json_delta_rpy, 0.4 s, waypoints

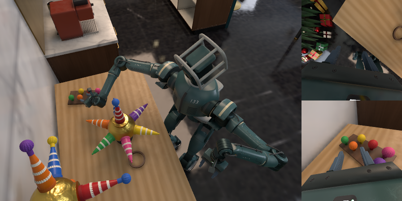R 482 -611 111, 14 -87 -46, -98 -17 3, 50. L 335 337 269, 25 0 -97, 0 -100 0, 66. Base. Camera 764 387 1334, -40 -43 -81, -72 70 -1

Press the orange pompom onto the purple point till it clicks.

{"right": {"position": {"x": 4.0, "y": -23.2, "z": -33.5}, "rotation": {"roll": -5.2, "pitch": -2.4, "yaw": -5.7}}}
